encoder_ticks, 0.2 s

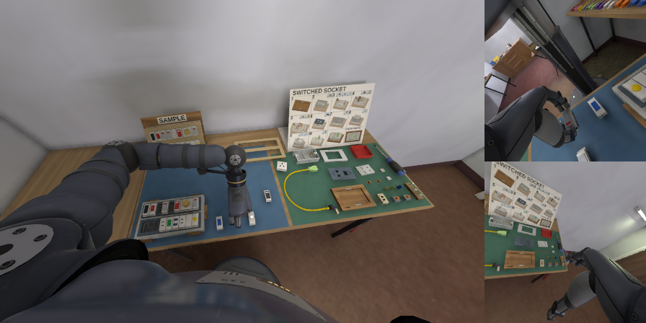R joints 88 112 -69 129 -97 73 -146, 361 -472 351, 0 0 -100, 97 -25 0, 96, tips 15 -12 123, 21 106 124, 4 106 125, -13 107 122, -28 104 102. L joints 59 35 -86 109 99 -84 -90, 311 86 79, 0 0 -100, 94 33 0, 41, tips 15 -18 124, 24 -74 125, 6 -74 125, -10 -41 59, -21 -41 53. Torso joints 753. Base. Camera 123 15 656, 58 14 -80, 23 -97 0
3051,3318,1265,3515,943,2883,383,96,15,-12,123,21,106,124,4,106,125,-13,107,122,-28,104,102,2723,2449,1069,3290,3171,1093,1022,41,15,-18,124,24,-74,125,6,-74,125,-10,-41,59,-21,-41,53,753,0,0,2048

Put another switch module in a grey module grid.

3051,3319,1264,3517,941,2881,385,96,15,-12,123,21,106,124,4,106,125,-13,107,122,-28,104,102,2724,2567,1084,3375,3195,1079,996,26,16,-25,123,24,-70,125,6,-71,124,-11,-42,58,-21,-41,53,754,0,0,2048
